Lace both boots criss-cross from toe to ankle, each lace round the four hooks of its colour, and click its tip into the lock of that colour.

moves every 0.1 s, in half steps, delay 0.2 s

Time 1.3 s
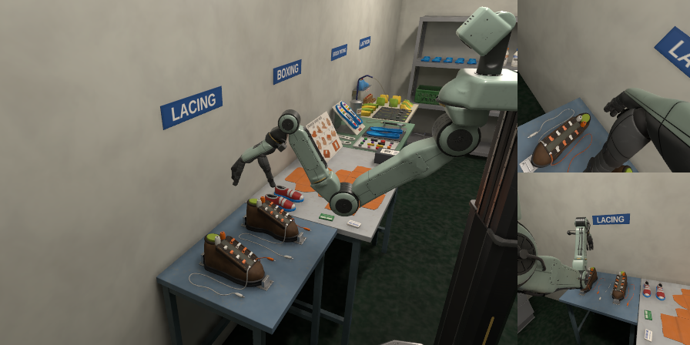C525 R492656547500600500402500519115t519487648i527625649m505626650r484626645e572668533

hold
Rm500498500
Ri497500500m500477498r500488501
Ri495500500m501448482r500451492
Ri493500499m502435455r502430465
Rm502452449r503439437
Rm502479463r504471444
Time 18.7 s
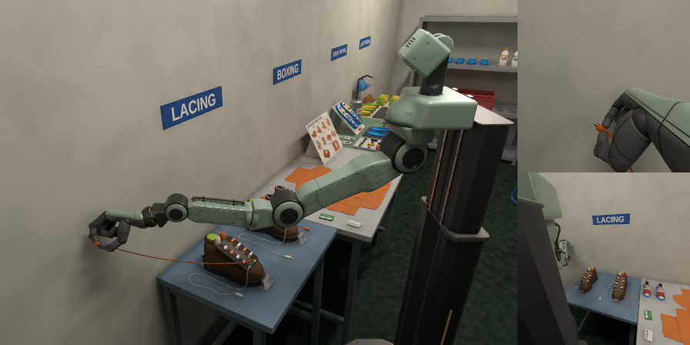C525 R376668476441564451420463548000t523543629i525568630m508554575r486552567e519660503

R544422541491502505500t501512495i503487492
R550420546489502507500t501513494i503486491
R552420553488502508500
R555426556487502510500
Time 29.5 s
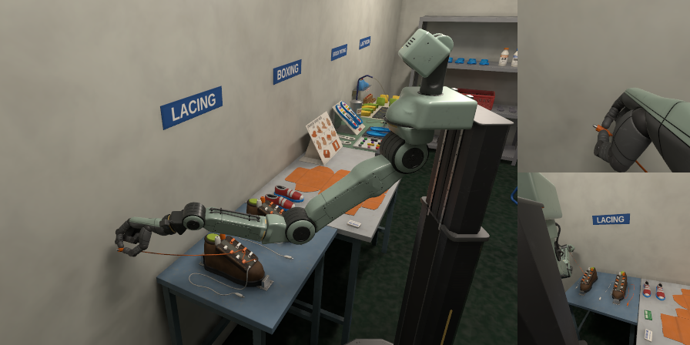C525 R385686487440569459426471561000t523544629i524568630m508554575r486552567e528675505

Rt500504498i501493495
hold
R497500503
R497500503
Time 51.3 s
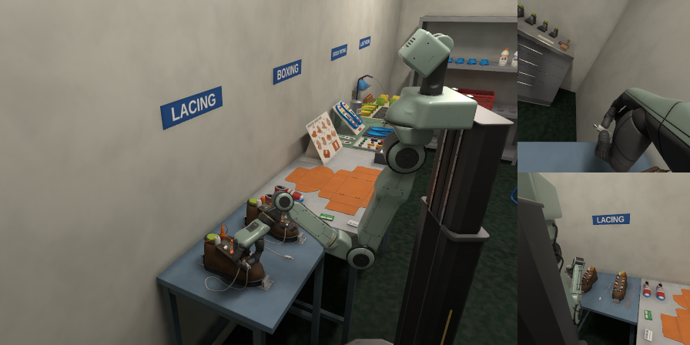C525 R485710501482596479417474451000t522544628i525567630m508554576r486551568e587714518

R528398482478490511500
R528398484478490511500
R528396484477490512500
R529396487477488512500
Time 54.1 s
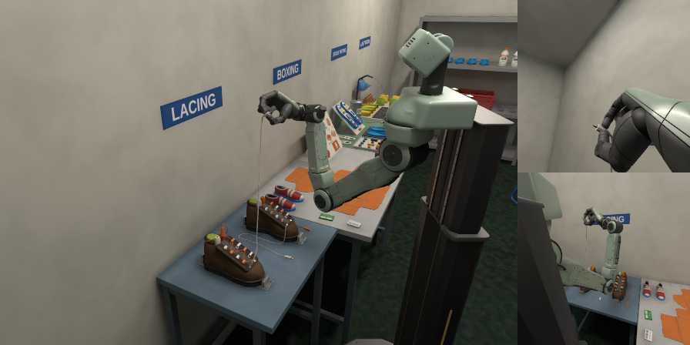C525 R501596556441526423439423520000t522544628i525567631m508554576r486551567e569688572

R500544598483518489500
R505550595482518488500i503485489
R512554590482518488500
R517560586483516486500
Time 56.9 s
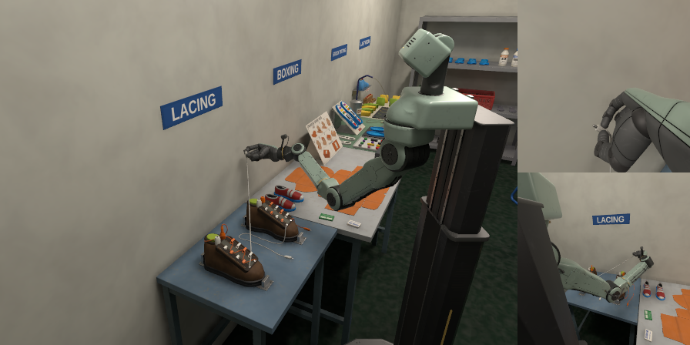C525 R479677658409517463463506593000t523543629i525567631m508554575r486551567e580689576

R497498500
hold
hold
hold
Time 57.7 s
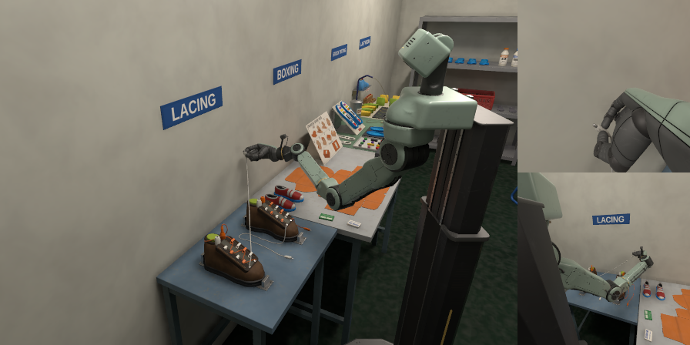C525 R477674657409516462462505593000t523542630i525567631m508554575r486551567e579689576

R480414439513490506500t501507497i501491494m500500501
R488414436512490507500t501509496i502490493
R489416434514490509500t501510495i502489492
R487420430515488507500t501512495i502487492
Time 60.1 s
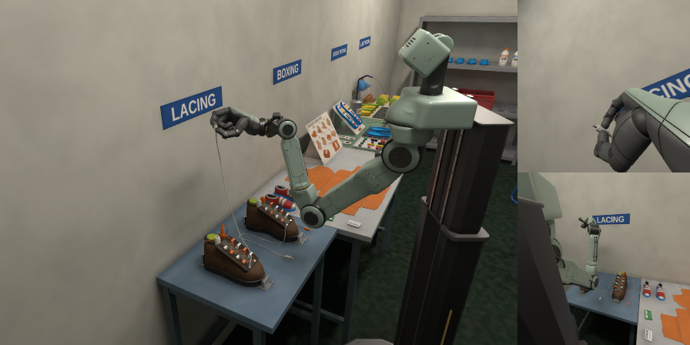C525 R459605540424525440437448557000t523543629i525567631m508554575r486551567e549690545

R506502394504488501500
R505508396504488501500t501505498i502493495
R505514396504488498500
R501522398504488495500t500507497i501491494
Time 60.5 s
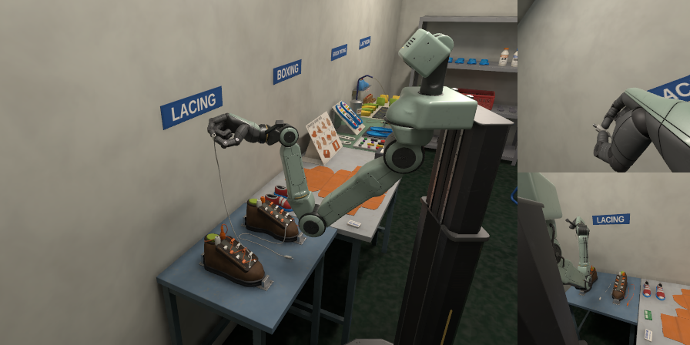C525 R460606516429527435433445550000t523543630i525567631m508554575r486551567e547692533

R495528398504490495500t500506497i501493495
R489538403504490493500
R484546406505490491500
R477552411505492488500t500506498
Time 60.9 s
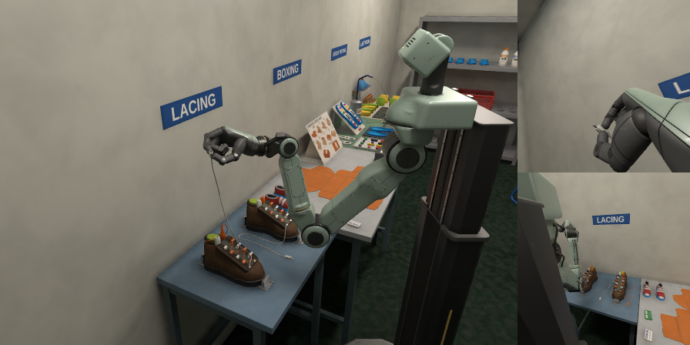C525 R459612493436532430427446543000t523542629i525567630m508554575r486551567e547695520

R472558418506494487500
R466564425506496487500i501492495m500500501
R459568430506498487500
R454570436507500485500t500508497i501491495
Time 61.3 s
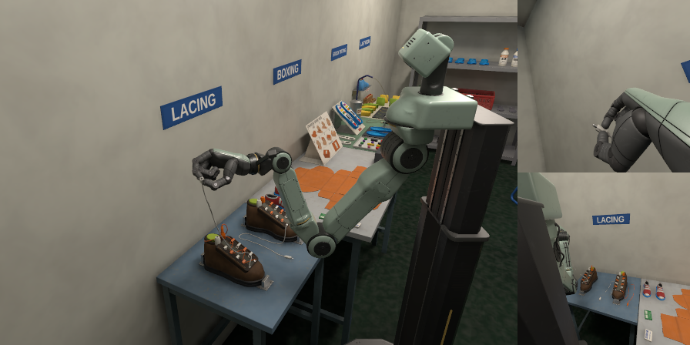C525 R453625475443540429420452537000t523542630i525567630m508554575r486551567e549696510

R449572443507500485500t501509496i502490494
R441574455509502486500t501511495i503489493
R435574465509506486500t501512495i503487492
R430572479509508486500t501513494i502486491
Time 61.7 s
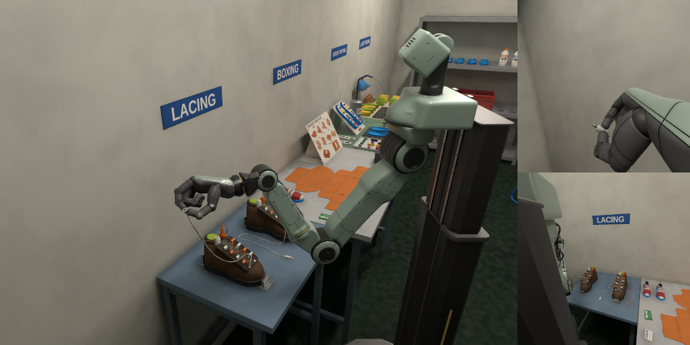C525 R441642462448551431415459534000t523543629i526567630m508554576r486551567e550696503

R422570491509510489500i499485490
R419568501509510489500
R417564510509512489500t503513494
R414560517508512491500
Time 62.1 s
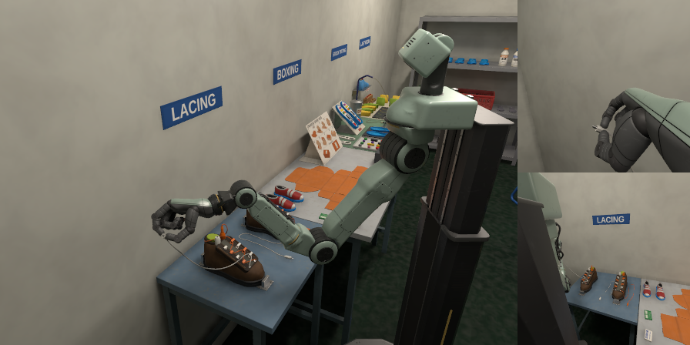C525 R425659459450560438414465537000t522544629i527566631m508554576r486551567e545692500

R411558523506512492500
R412554529508512494500
R413552530508512494500
R418546531507510495500
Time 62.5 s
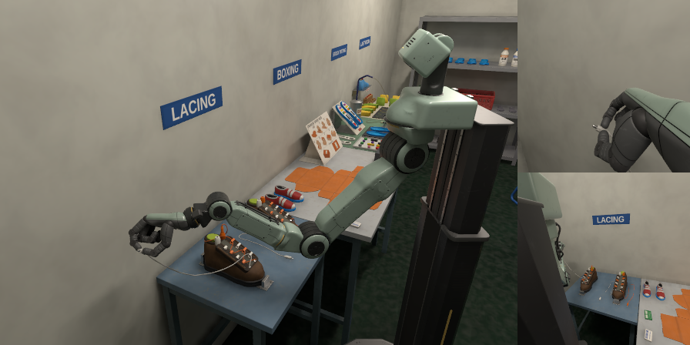C525 R406673463450567445414469541000t523544629i527567631m508554576r486551567e537684500

R423538530507508495500
R430528535505508497500
R436516543503510500500
R439508549502510501500
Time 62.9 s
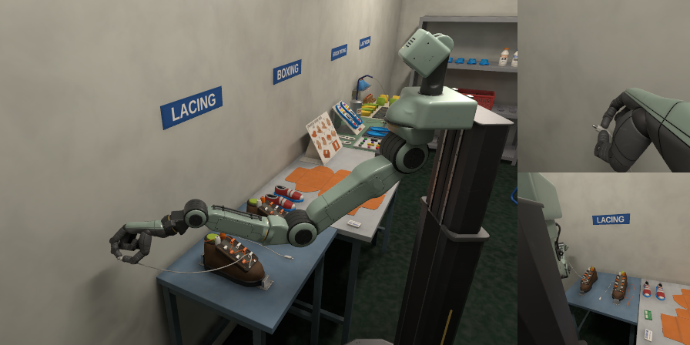C525 R389682470450572451415471545000t523544629i527567631m508554576r486551567e527672501

R457502537
hold
R496496507502502501500t502512495
R500496503502502501500t502507497i500489492m500500499
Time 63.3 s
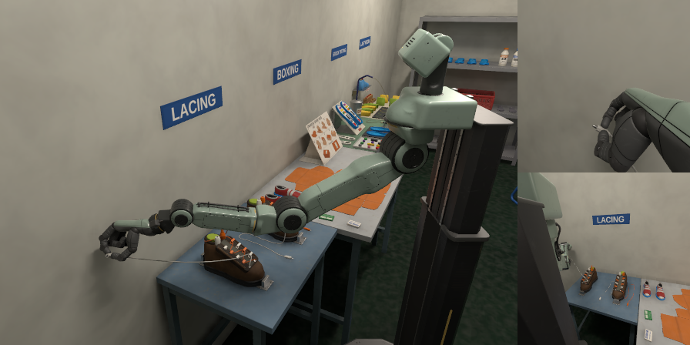C525 R380684477448572454417471548000t523544629i527567631m508554576r486551567e521663503

Rt502504499i500493495
hold
Rt500506498
R501486511499502502500
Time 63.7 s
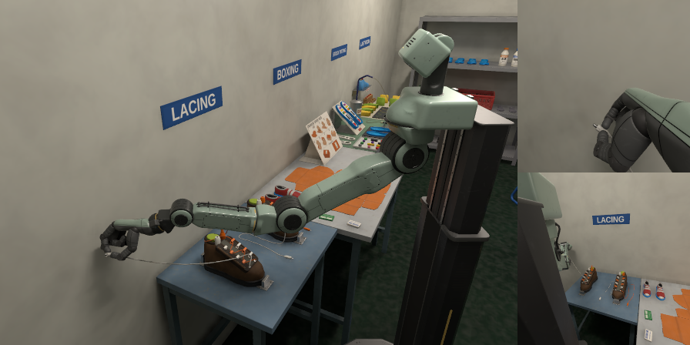C525 R380683477448572454417470548000t524542630i525566630m508554575r486551567e521663503

R508452535496504505500
R517424552496504507500
R530416555494502508500t501508496i501492494m500500501
R542418547492502509500t501510495i501490493
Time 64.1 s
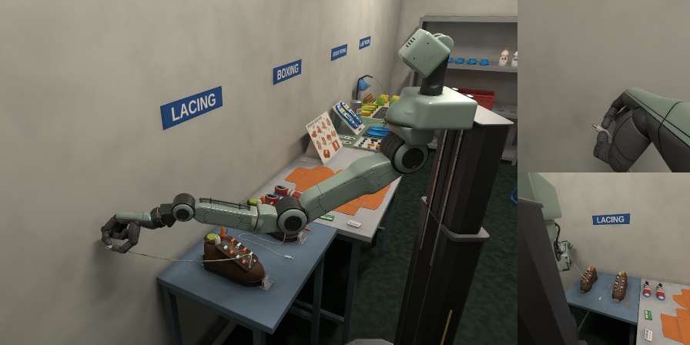C525 R382674483444569455420468550000t523542630i526567630m508554575r486551567e523667506

R547418544492500509500t501511495i502489493
R551420545492500509500t501513494i503487492
R553422551491500511500t501514493i503486491
R555424556491498511500i501485490
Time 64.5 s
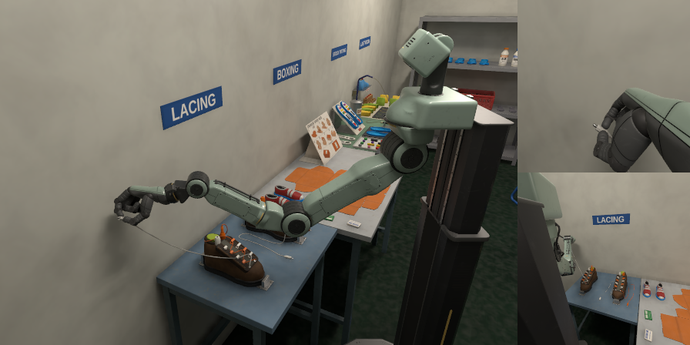C525 R392656494439563452423465553000t524543629i527567630m508554576r486551567e527674511

R557430562491498511500
R558436565491500511500t502513494
R561444565492500509500
R565448566494500511500
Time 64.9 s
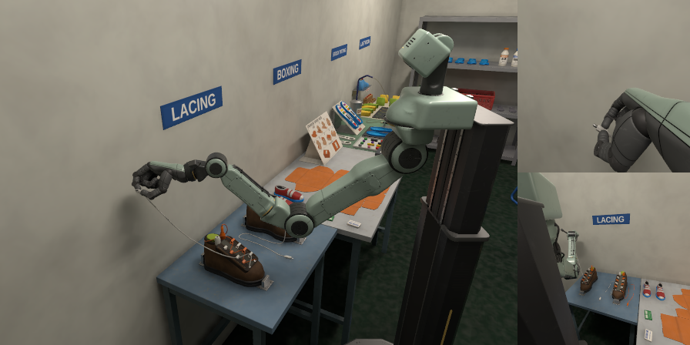C525 R404640507433554448426462556000t523544629i525567631m508554576r486551567e531679519

R571452568493498512500
R574456568491498511500
R576460565492500509500
R580464563494500508500
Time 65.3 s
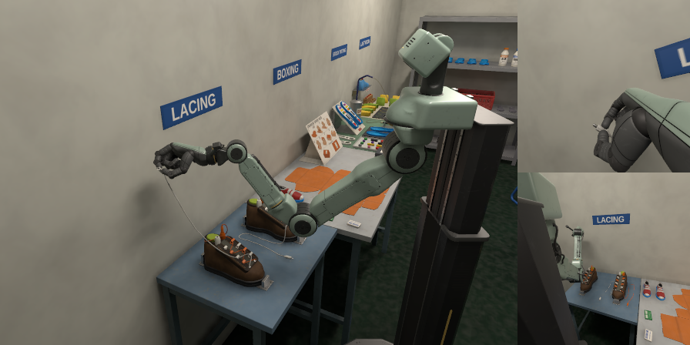C525 R420629521429545446430459558000t523544629i525567630m508554576r486551567e537685527

R583468560495498509500
R587472558494498511500
R588474559494500511500
R590478558494502508500
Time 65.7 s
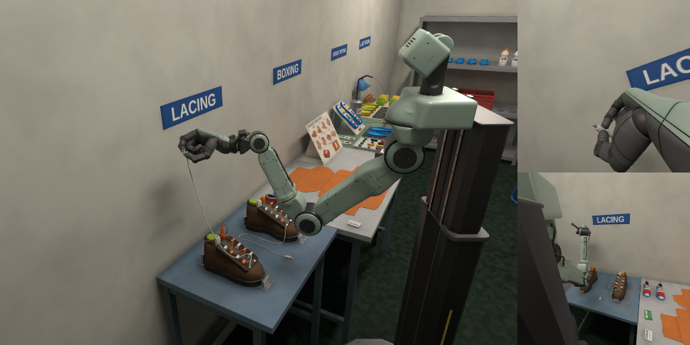C525 R438621534426537444433456560000t523544629i525567630m508554576r486551567e545690536

R591482556495502506500
R592488555495502506500
R592494555495502506500
R592498558496504505500
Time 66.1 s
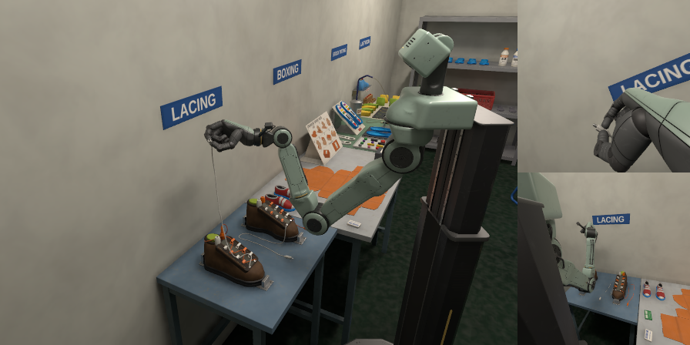C525 R458617546422531445437455563000t523544629i525567630m508554576r486551567e555695544

R590504558496506502500
R590512558494506501500
R587520561494508501500t501512495
R583528563493510499500
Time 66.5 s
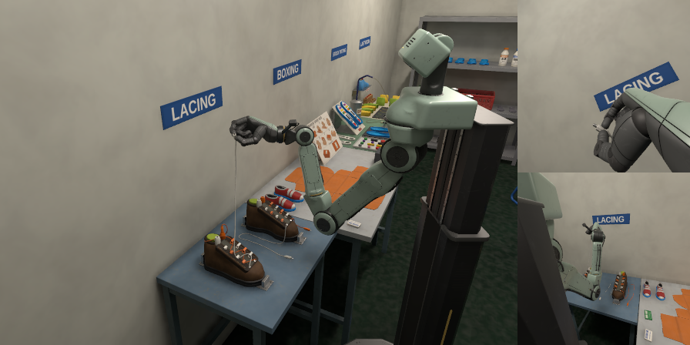C525 R479618559419527448442456568000t523544629i525567630m508554576r486551567e567700550

R576536565491512495500
R569544567489512494500
R561554571488514493500
R553562571488514490500
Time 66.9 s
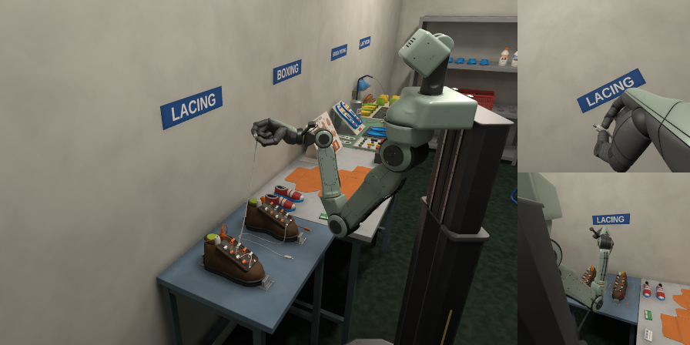C525 R496625573415525454447461576000t523544629i525567631m508554576r486551567e582705551

R544566572486514489500
R534570572485516490500
R523574573483514489500
R512576574483512489500
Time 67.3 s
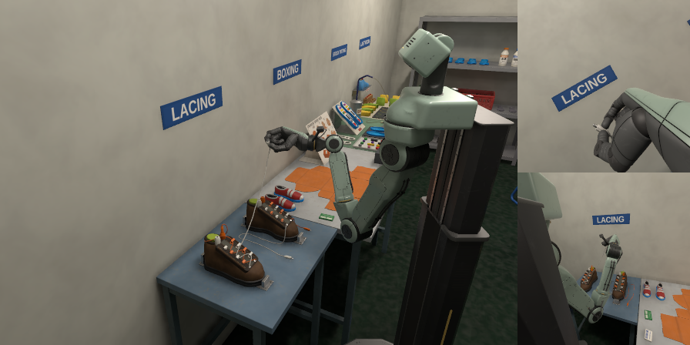C525 R506640589412526461454473585000t523544629i525567631m508554576r486551567e593709547

R499576574483512489500
R487576572483512489500
R471574570485510490500
R457570568484508492500
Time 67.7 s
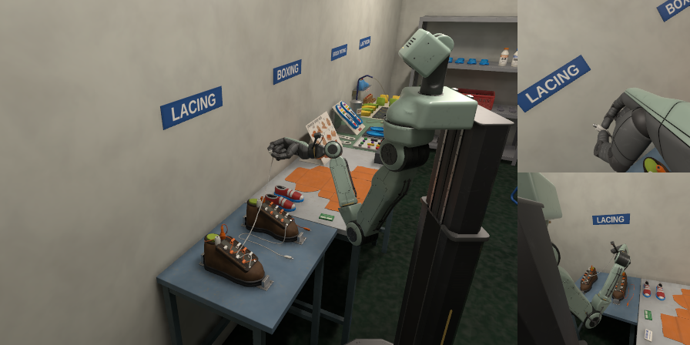C525 R507657606411528464460489591000t523544629i525567631m508554576r486551567e596710545

R444564565485508493500
R435560561486508491500
R429556558489508491500
R425550557491508492500
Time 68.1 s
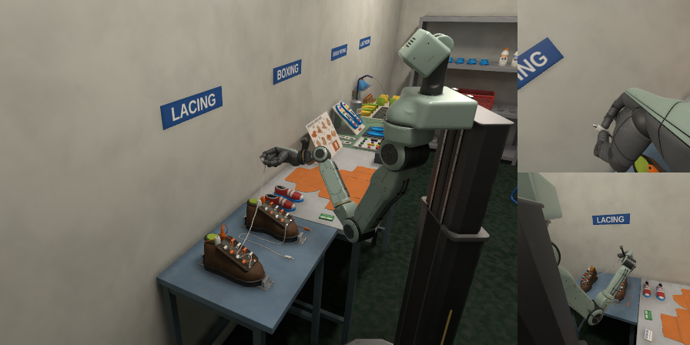C525 R496672621411529465464502593000t523544629i525567631m508554576r486551567e591708550

R420546553491508492500
R413538550492508491500
R406522542496508492500
R413508530501508493500
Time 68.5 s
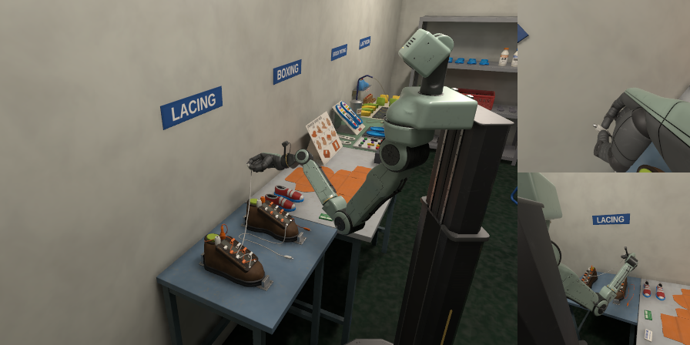C525 R479682633411532466468511594000t523544629i525567631m508554576r486551567e582702558

R449500512
hold
Rt500511495i503485489
Rt499507498i502489492m500500499
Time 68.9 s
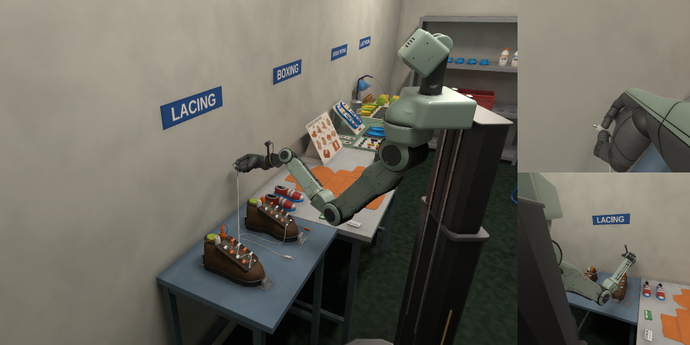C525 R467684637411534469472513595000t523544629i525567631m508554576r486551567e575698562

Rt499504499i501492495
hold
hold
R484462479507496504500
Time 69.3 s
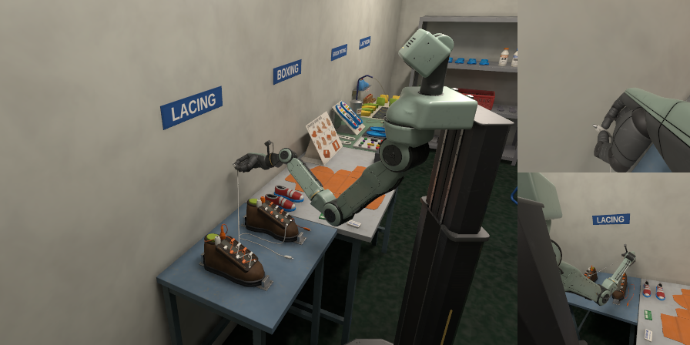C525 R467684637411534470472512595000t522542629i525567631m508554575r486551567e575698561

R466424457513494506500
R470412442518492507500
R484416435516492508500t500506497i502491494
R490418430516492508500t500508497i502490494m500500501
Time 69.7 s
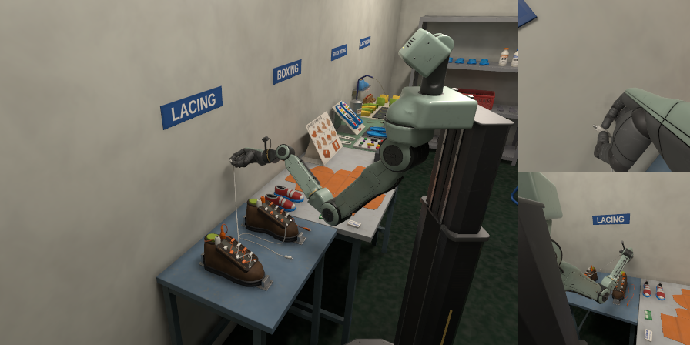C525 R462671629411534469468503595000t522542630i525567630m508554575r486551567e572697560

R488420426516490508500t501510496i503489493
R486426422516490508500t501511495i503488491
R480432417518490507500t501512495i502486491
R478438413518492507500t501513494i500485490
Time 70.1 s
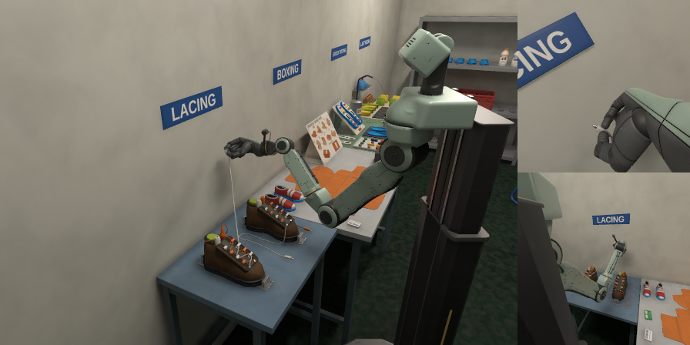C525 R459653613411533468463489592000t523543629i528567631m508554576r486551567e568697557

R479442408518492507500t501511495i498487491
R480452404516490505500t502509496i499488492m500500499
R483458401515490504500t502510496i501487491
R489462400513490506500t502509496i500488491
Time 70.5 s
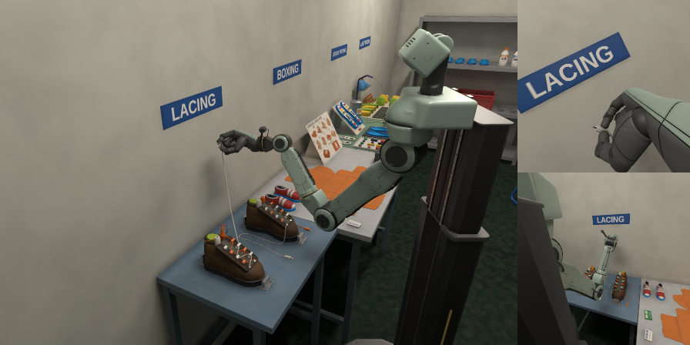C525 R454641593412534467458475587000t522543629i527567631m508554576r486551567e563697551

R493464398513490506500t501505498i498492494
R497470397513490506500i497493495
R498474395513490506500
R501480395512490505500t501507497i502491494
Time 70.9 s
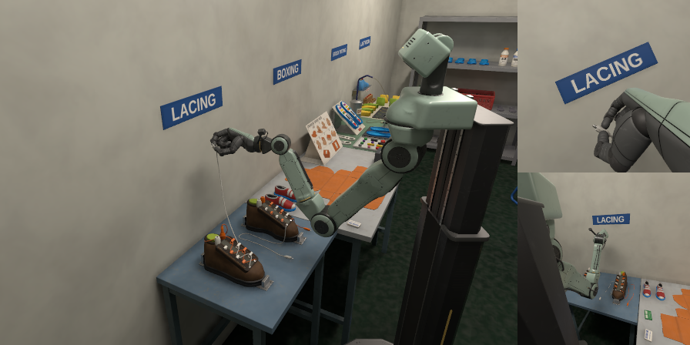C525 R452633570413534465453464581000t523542629i525567630m508554575r486551567e560698543

R502484393510488503500t501507498i502492495
R502488393510488503500
R501492395510488503500t501506498
R499500393509488502500t501507497i501491494
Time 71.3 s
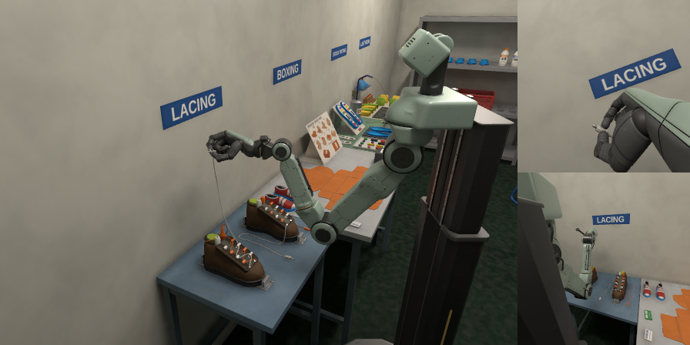C525 R452629546415535462449455573000t523542629i526567631m508554575r486551567e558700533

R498508392507488501500t501506498i501492495
R496516394508488499500t501507497i502491494
R494524397508488496500t500506498i501493495
R489534400508488496500t500507497i501491494
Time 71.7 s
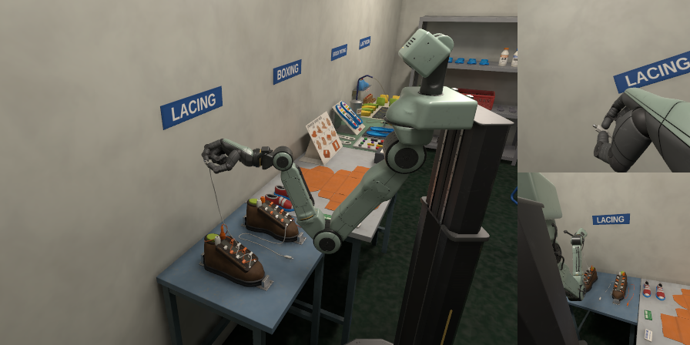C525 R451631522418538457443450566000t523542629i525567630m508554575r486551567e559702522

R483542404508488494500t501506498i501492495
R479550408508488491500t501507497i502491494
R476556416508490491500t501506498i502492495
R471566422509492489500
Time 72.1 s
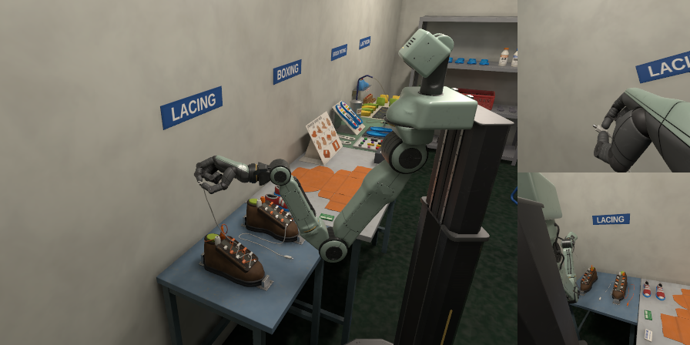C525 R448640500424545453435450557000t523542629i525567630m508554575r486551567e561704513

R466572428510494488500
R458576437512496489500
R452578448512498489500t501508497i502490494m500500501
R444578462513500487500t501510496i502489493
